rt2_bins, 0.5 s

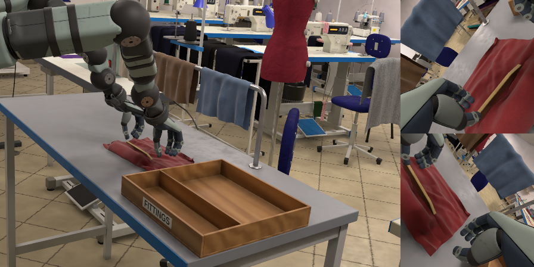R 573 -154 880, 0 1 -100, 98 20 0, 21, tips 12 23 104, 18 56 105, 3 56 105, -11 56 102. L 584 40 866, -1 -1 -100, -100 4 1, 16, tips 12 -25 105, 17 -54 105, 3 -54 105, -10 -54 102. Base. Camera -175 -1245 1354, 59 75 -30, 80 -60 9

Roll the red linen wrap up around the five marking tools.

0 128 128 128 128 128 128 189 128 128 128 128 128 128 128 128 128 128 128 128 118 150 137 127 126 120 192 128 130 128 128 127 128 128 127 128 128 126 128 128 128 128
